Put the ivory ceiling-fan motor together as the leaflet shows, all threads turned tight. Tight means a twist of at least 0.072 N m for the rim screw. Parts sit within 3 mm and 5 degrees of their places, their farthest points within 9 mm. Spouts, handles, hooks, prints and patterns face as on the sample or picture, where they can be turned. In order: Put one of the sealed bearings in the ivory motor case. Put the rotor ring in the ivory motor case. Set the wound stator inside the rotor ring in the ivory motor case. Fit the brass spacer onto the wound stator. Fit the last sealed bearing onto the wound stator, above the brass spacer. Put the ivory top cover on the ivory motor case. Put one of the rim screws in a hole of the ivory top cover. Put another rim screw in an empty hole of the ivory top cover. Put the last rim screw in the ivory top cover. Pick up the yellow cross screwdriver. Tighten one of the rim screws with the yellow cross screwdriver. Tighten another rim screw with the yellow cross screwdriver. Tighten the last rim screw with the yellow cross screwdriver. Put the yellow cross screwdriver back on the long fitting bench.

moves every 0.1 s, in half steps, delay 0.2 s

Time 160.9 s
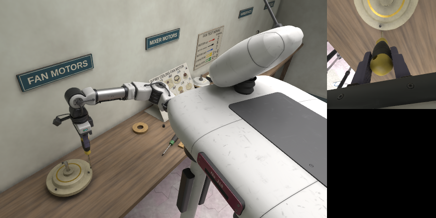C535 R424672424500600499428501569033e501631468

R500496500502382501500
R500500500500382500500
R499500502500382500500e502494501
R499500502499382502500e506480500
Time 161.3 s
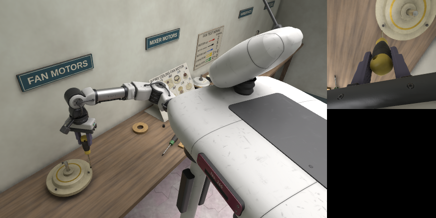C535 R424671424501600500400501494033e501630468

R500498500501382503500
R500500500500380500500
R500500500500380500500
R500498500500382500500
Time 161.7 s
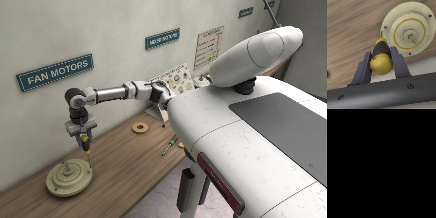C535 R424672424499600501437500423033e502629468

R501498498501390503500
R498498499502426501500
R500500500500468500500
hold
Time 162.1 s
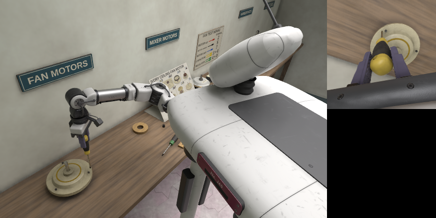C535 R424672424498600500510501400033e501632468

hold
R500498500
R497500495
R492504487
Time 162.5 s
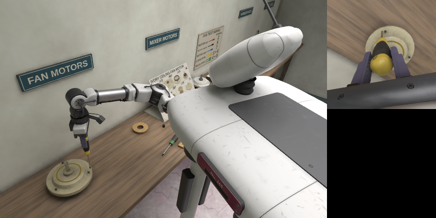C535 R424672424498600500516500401033e501632468

R490510484
R494514487
R498514493
R499514497
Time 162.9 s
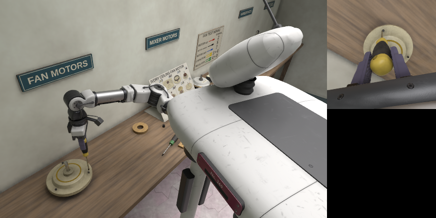C535 R422674422498600500516500401033e499633467

R500510500
R500506500
hold
hold
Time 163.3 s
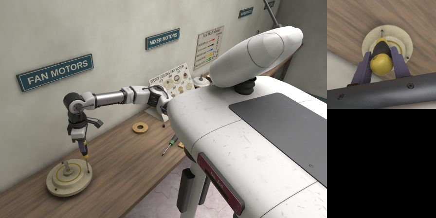C535 R422675422498600500516500401033e499634467

R499506502
R499508502500508500500
R499508502500544500500
R500508500500584500500
R500508500498608499500
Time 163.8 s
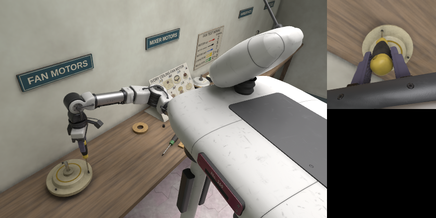C535 R422675422498600500505500400033e499633467

R499508502498612499500
R499508502499614497500
R499508502499614497500
R500508500501614498500
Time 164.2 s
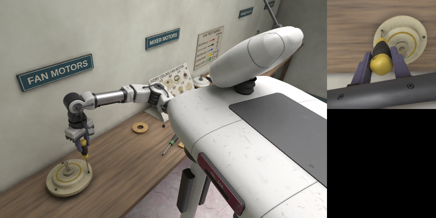C535 R422675422499600499436499423033e500630467

R502508501501614498500
R500508500499614497500
R502508501499614497500e504494501
R502508501499614497500e504494501
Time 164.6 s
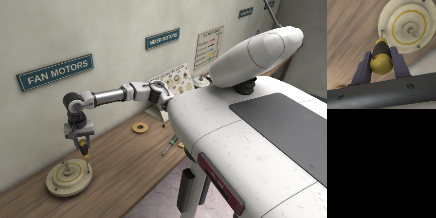C535 R422675421500600499400499491033e500627466

R502508501499614497500e506486500
R500508500499614497500e505482497
R500508500499614497500
R500508500499614497500
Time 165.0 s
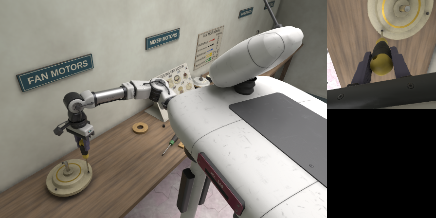C535 R422675421499600498423501564033e501624466

R500508500498614499500
R502508501498612499500
R500508500498612499500
R500508500499614497500e503492499
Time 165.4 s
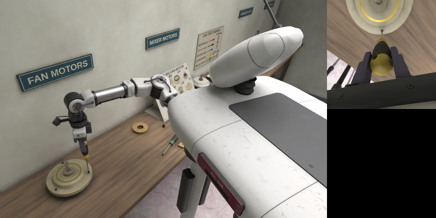C535 R422675421498600498490502599033e503619466

R500508500499614497500e499504502
R499508502498614499500e502498501
R499508502498614499500e501504503
R499508502498614499500e499506502
